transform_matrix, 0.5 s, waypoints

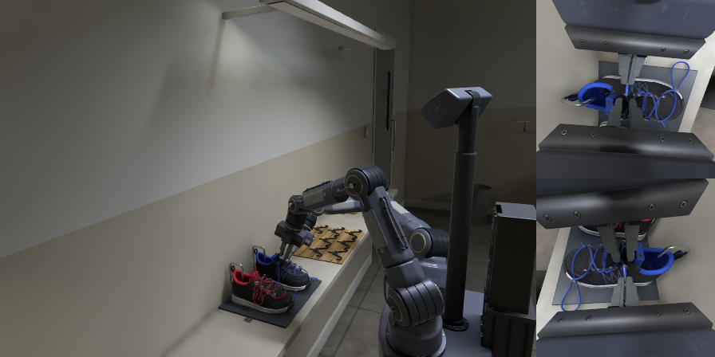R 561 -56 97, 25 68 -69, 94 1 34, 2. L 552 -9 122, 34 -4 -94, -94 -1 -34, 12. Base. Camera -37 1133 719, 48 -85 -23, -87 -48 -4
right matrix: -0.234 0.940 0.248 0.561 0.738 0.005 0.675 -0.056 0.633 0.340 -0.695 0.097; gripper: 0.002
left matrix: -0.007 -0.940 0.340 0.552 -0.999 -0.006 -0.036 -0.009 0.036 -0.340 -0.940 0.122; gripper: 0.012
base: 0.000 0.000 0.000

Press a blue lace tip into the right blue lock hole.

right matrix: -0.154 0.942 0.299 0.558 0.869 -0.015 0.495 -0.074 0.470 0.337 -0.816 0.101; gripper: 0.000
left matrix: -0.029 -0.956 0.293 0.542 -0.986 -0.021 -0.166 -0.010 0.165 -0.294 -0.941 0.154
